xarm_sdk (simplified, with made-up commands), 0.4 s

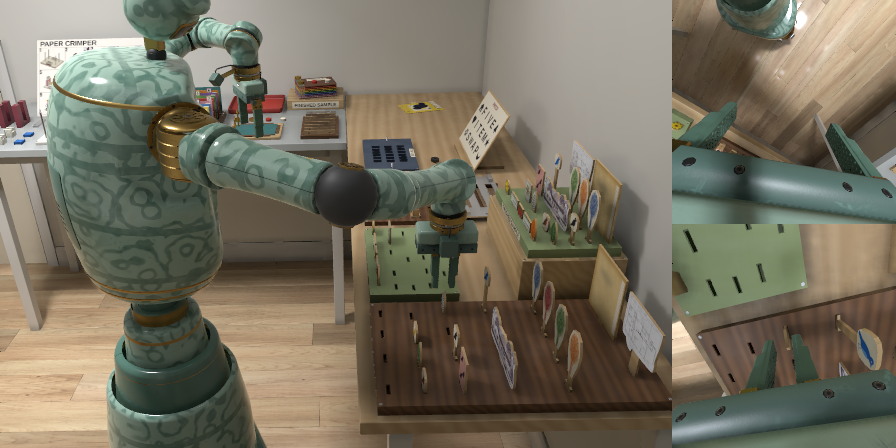R 492 -401 65, 0 0 -100, 91 -42 0, 21. L 319 222 221, 0 0 -100, 0 100 0, 110. Base. Camera -122 -1271 748, 36 81 -47, 91 -42 -2
right.set_servo_cartesian([491.8, -401.1, 64.9, -179.9, 0.3, 65.1])
right.set_gripper_position(160)
left.set_servo_cartesian([319.3, 221.7, 220.5, -180.0, 0.0, -180.0])
left.set_gripper_position(850)
base.move(0.0, 0.0, 0.0)

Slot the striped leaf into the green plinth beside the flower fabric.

right.set_servo_cartesian([490.0, -411.1, 37.6, -180.0, 0.3, 65.1])
left.set_servo_cartesian([319.4, 221.7, 220.5, -180.0, 0.0, -180.0])
